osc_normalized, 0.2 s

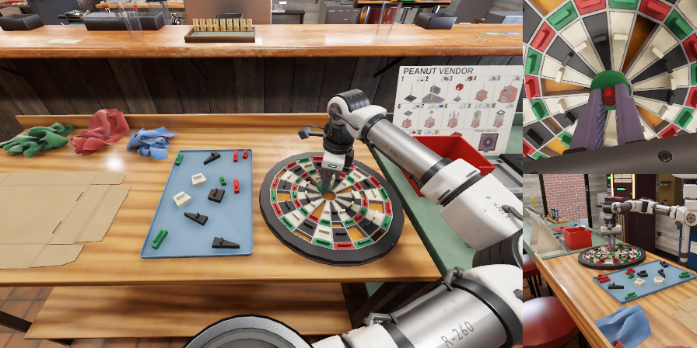R 661 -252 73, 0 1 -100, 90 -44 0, 12. Base. Camera 251 -12 527, 71 -10 -69, -14 -99 0

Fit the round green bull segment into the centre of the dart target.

[-0.031, -0.085, -0.021, 0.000, 0.000, 0.000, 1.00, 0.000, 0.000, 0.000]
